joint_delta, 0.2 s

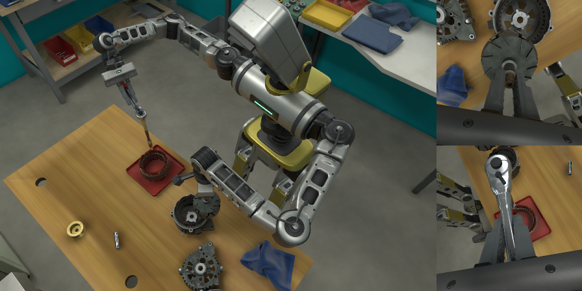R joints 78 91 -65 95 -49 91 -71, 368 -387 378, 11 64 -76, 99 -17 -1, 13. L joints 80 19 -80 107 -97 99 46, 376 18 253, 0 0 -100, -65 -76 0, 13. Torso joints 473. Base. Camera 656 381 1176, -39 -43 -82, -74 68 0

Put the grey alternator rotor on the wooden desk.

R500504500503502499499487 L496584510616521508533488 T501 B500500500
